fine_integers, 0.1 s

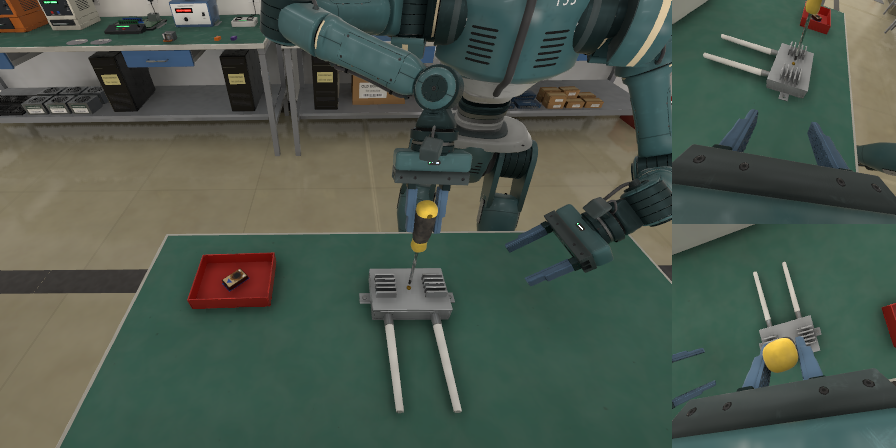R 495 -125 206, 39 7 -92, 19 -98 1, 33. L 440 70 103, 26 -74 -62, -94 -33 0, 70. Base. Camera 922 -157 591, -70 -19 -69, -25 97 -1
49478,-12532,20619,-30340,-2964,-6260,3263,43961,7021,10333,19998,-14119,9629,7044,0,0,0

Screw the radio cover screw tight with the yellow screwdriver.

49513,-12514,20601,-30308,-3176,-6252,0,43956,7049,10333,19998,-14116,9629,7044,5,-5,0
